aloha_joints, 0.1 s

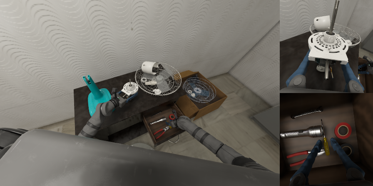R joints 12 36 -55 83 44 -51 -156, 429 -222 37, 29 18 -94, 53 -85 0, 32. L joints -15 20 -11 121 -155 34 -27, 507 145 362, 84 -45 -29, -47 -88 0, 75. Camera 92 12 941, 57 9 -81, 16 -99 0
[-0.259, 0.346, -0.189, 2.109, -2.703, 0.595, -0.468, 0.60, 0.218, 0.633, -0.953, 1.441, 0.770, -0.892, -2.725, 0.26]

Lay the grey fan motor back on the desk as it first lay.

[-0.215, 0.346, -0.148, 2.198, -2.684, 0.797, -0.378, 0.52, 0.181, 0.762, -0.934, 1.680, 0.793, -1.005, -2.631, 0.26]
